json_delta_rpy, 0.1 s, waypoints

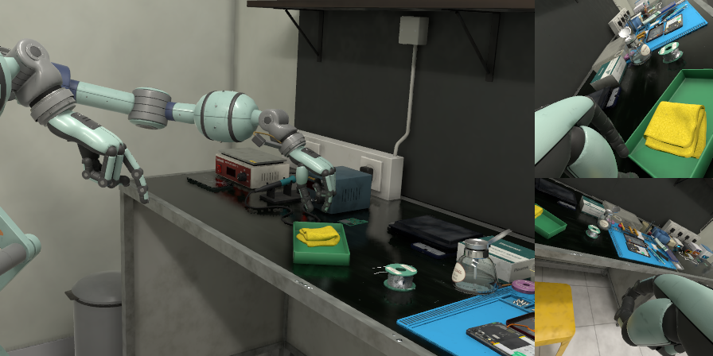R 488 -187 192, 1 0 -100, 100 9 1, 0, tips 33 78 94, 29 109 121, 5 40 64, -10 38 59. L 757 338 60, 12 -5 -99, -95 30 -13, 10, tips 15 -29 124, 15 -65 125, 6 -44 74, -10 -40 66. Camera 911 -1066 460, -18 95 -23, 98 20 4

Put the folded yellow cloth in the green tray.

{"right": {"position": {"x": 0.1, "y": 0.3, "z": 0.3}, "thumb": {"thumb_x": 0.0, "thumb_y": -0.1, "thumb_z": 0.0}, "index": {"index_x": 0.2, "index_y": -0.3, "index_z": 0.3}, "middle": {"middle_x": -0.1, "middle_y": -0.2, "middle_z": 0.5}, "ring": {"ring_x": 0.0, "ring_y": 0.1, "ring_z": 0.1}}, "left": {"position": {"x": 18.8, "y": -22.4, "z": -4.0}, "rotation": {"roll": 1.4, "pitch": 3.9, "yaw": 24.5}, "thumb": {"thumb_x": 0.2, "thumb_y": 0.2, "thumb_z": -0.3}, "index": {"index_x": -0.1, "index_y": 0.1, "index_z": 0.0}, "middle": {"middle_x": -0.1, "middle_y": 0.2, "middle_z": -0.2}, "ring": {"ring_x": 0.0, "ring_y": 0.2, "ring_z": 0.1}}}
